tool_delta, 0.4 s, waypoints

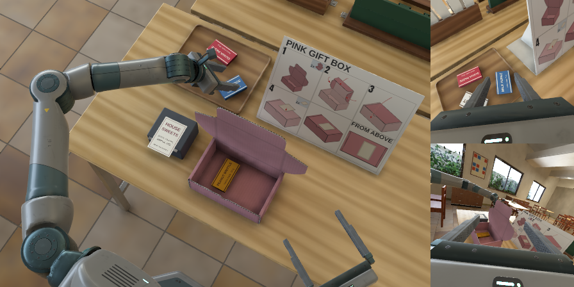R 201 1181 286, -45 7 89, 88 -16 45, 128. L 5 1397 830, 55 77 33, 52 0 -86, 69. Base. Camera 1486, -2 92 40, 100 3 0

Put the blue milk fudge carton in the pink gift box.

R500500500 L469500557500500500500 B500500500
